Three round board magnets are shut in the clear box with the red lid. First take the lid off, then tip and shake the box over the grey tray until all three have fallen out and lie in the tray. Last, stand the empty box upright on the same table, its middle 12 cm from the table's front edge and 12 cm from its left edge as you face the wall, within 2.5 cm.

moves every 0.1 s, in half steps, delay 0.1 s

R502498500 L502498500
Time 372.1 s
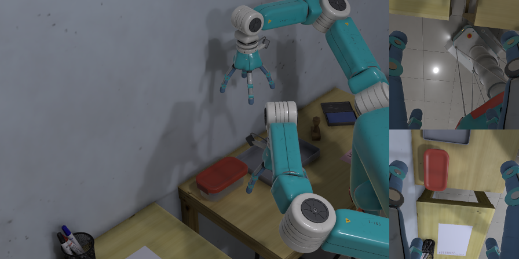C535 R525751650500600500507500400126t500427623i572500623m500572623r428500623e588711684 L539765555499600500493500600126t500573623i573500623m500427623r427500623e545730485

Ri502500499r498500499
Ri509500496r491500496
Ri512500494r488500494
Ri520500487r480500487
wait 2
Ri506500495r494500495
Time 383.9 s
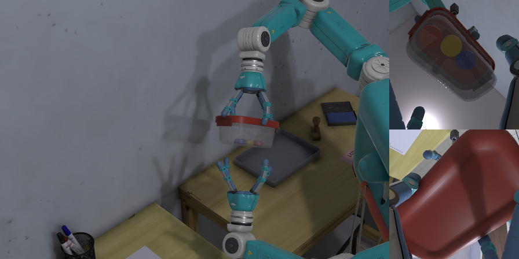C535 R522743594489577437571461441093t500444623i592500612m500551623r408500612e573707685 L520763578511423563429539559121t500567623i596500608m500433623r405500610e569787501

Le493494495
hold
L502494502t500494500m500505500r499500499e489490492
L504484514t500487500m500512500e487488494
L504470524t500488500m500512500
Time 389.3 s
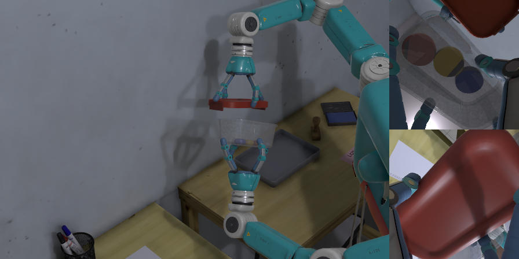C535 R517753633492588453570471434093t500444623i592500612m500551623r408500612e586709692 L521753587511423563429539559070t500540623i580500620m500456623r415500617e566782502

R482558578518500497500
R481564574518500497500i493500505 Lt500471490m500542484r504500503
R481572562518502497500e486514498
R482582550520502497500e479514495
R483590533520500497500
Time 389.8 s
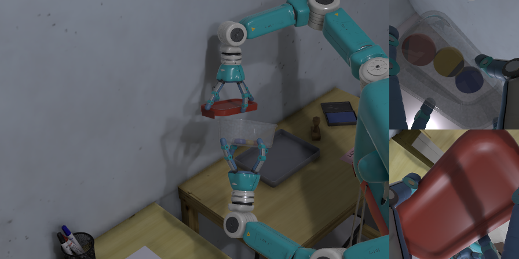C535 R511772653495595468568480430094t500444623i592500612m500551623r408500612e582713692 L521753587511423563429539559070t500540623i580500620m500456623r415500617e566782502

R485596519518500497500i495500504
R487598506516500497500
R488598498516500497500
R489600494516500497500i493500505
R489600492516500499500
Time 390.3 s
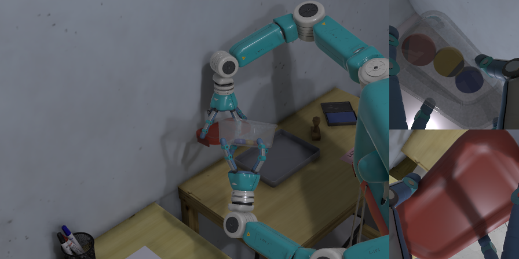C535 R507799656498599484568490428094t500444623i592500612m500551623r408500612e572723688 L521753587511423563429539559070t500540623i580500620m500456623r415500617e566782502

R489600494516500499500
R489598494516502497500i495500504r505500504e453546469
R489598494514502498500e456548466
R491594495510500498500e460552466
R498584498506500499500i493500505e476552474
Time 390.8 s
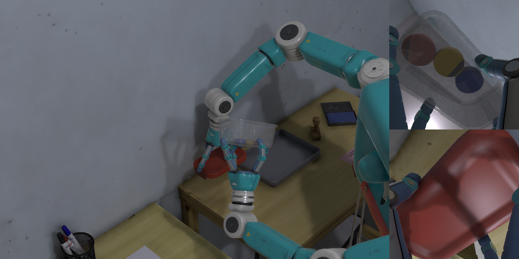C535 R504827655500600498568498427094t500444623i592500612m500551623r408500612e560737680 L521753587511423563429539559070t500540623i580500620m500456623r415500617e566782502

R500572500504500501500e482548479
R500558500
R500546500i495500504
R500532500
R502520500
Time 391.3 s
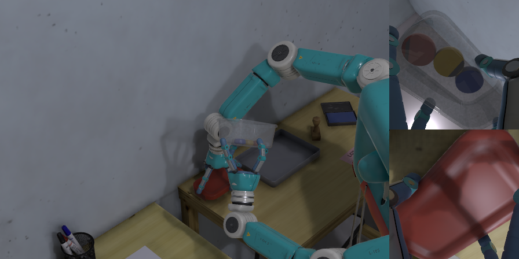C535 R504845655500600500568500427094t500444623i592500612m500551623r408500612e557747675 L521753587511423563429539559070t500540623i580500620m500456623r415500617e566783502

R502508500i493500505
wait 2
Ri495500504
hold
Rt500516500i497500502m500476498r503500502
Rt500501500i501500499m500500501r499500500
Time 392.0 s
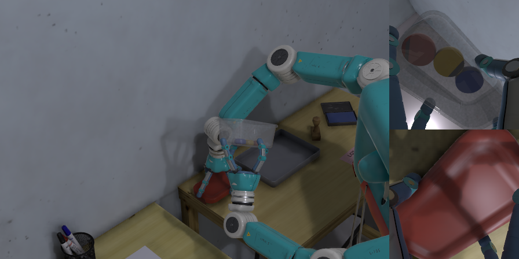C535 R503846655500600500568500427094t500444623i593500611m500551623r408500612e557748675 L521753587511423563429539559070t500540623i580500620m500456623r415500617e566783502

R502500500t500499500m500501500
Rt500498500m500502500
R504498499t500497500i501500499m500503500
R504496499t500494500i501500499m500507500r499500499
R502486500t500488500m500515500r496500496
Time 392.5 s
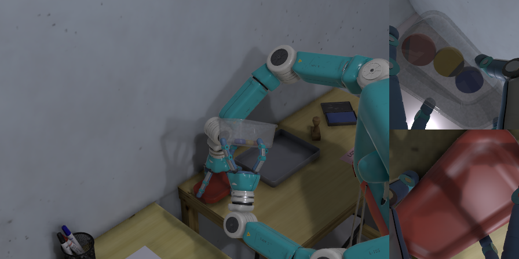C535 R504846655500600500568500427104t500439623i594500611m500556624r407500611e557747675 L521753587511423563429539559070t500540623i580500620m500456623r415500617e566783502

R502470500t500487500m500516500
R502450500t500492500i504500497r496500497
R502430500i503500497
R504414501498500500500i503500497
R506400501494500501500r499500499
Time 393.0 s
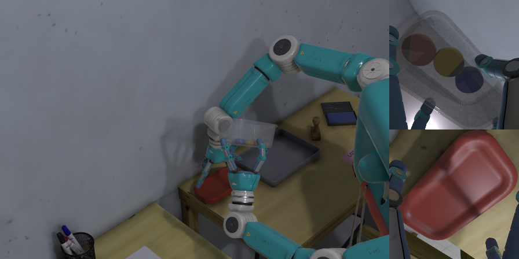C535 R504835655500600500568500427126t500427623i595500610m500573623r404500609e559741678 L521753587511423563429539559070t500540623i580500620m500456623r415500617e566783502

R509392505490500502500
R513390506486500502500
R515390506484500503500
R517390505482498503500
R517390507482498503500
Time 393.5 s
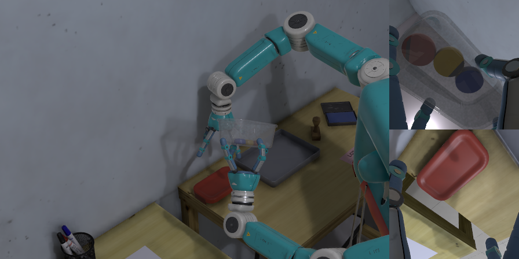C535 R506806656497599489568494427126t500427623i596500608m500573623r404500608e569726687 L521753587511423563429539559070t500540623i580500620m500456623r415500617e566783502

R517388505482500503500e545452517
R516390499482500503500
R517392491482500503500
R521396478482500501500
R522400462482500503500
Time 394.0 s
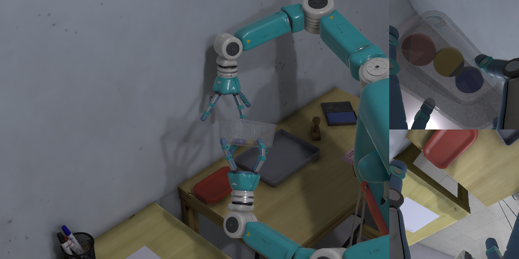C535 R511774654495595471569482430126t500427623i596500608m500573624r404500608e583713692 L521753587511423563429539559070t500540623i580500620m500456623r415500617e566782502

R522408446480500503500
R524418433480500503500
R525424425482500503500
R524428421482500503500
R524432419482500503500
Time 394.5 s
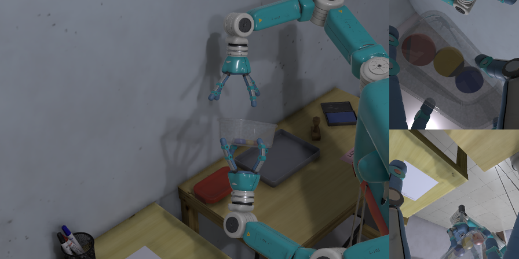C535 R517752635492589455569473433126t500427623i596500608m500573624r404500608e586709692 L521753587511423563429539559070t500540623i580500620m500456623r415500617e566782502

R524432419482500503500
R523432417482498503500
R523432417480500503500
R522442420482500503500e486486490
R518458422486500502500e482486489
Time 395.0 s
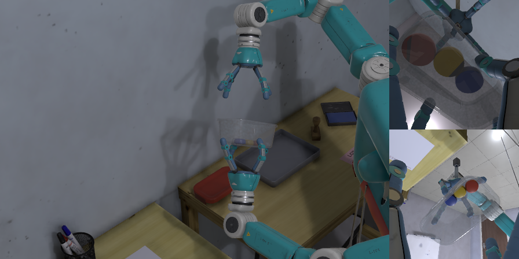C535 R523734613489580441570464439126t500427623i596500608m500573624r404500608e584705690 L521753587511423563429539559070t500540623i580500620m500456623r415500617e566782502

R510484434490500502500
R502510449494500501500
R499520470
R500510488
hold
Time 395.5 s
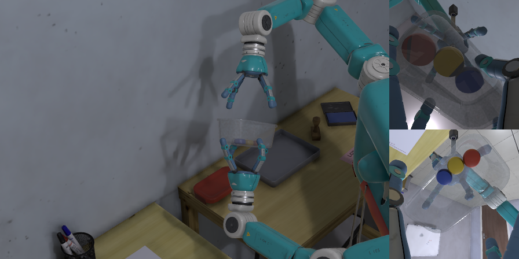C535 R524735601489577437570461440126t500427623i596500608m500573624r404500608e578705687 L521753587511423563429539559070t500540623i580500620m500456623r415500617e566782502

hold
hold
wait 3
R500498502
hold
hold
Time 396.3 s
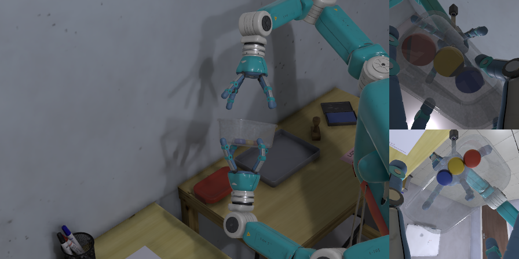C535 R523735601489577437570461440126t500427623i596500608m500573624r404500608e578705687 L521753587511423563429539559070t500540623i580500620m500456623r415500617e566782502

hold
R500510488t500509500m500492500
R498524476t500513500m500488500
R497532470t500511500m500490499
R496532472t500508500m500491499
R498526476t500507500m500490500
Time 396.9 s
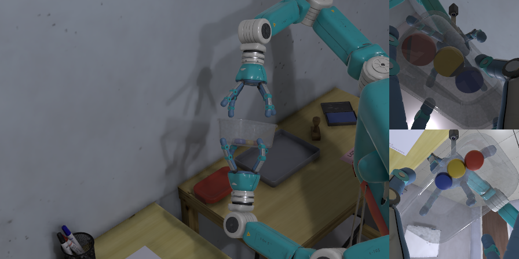C535 R523741596489577437570461440108t500439623i596500608m500560624r404500608e574707686 L521753587511423563429539559070t500540623i580500620m500456623r415500617e566782502

R499518482m500489500
R501508492t500506500m500489500
Rt500506500m500489500
Rt500503500m500488500
Rm500493499r501500501
